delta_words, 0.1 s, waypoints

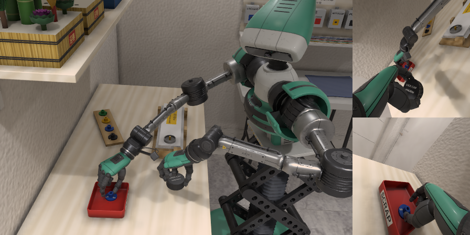R -196 833 888, -21 95 -22, -68 -31 -66, 19, tips 16 23 124, 15 69 125, 6 44 74, -10 40 65, -22 40 59. L 31 730 846, -1 100 -1, 90 1 -43, 49, tips 15 -15 124, 24 -78 125, 6 -80 126, -10 -43 55, -22 -42 50. Base. Camera 864, 2 51 86, 100 -4 0

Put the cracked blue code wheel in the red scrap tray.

R up 9 tipaway 0 open 20t498479502i500500500m500500500r500500501l501499501 L left 1 down 1 ccw 1 close 15t502468492i498515497m500518495r500502500l500500500 B500500500
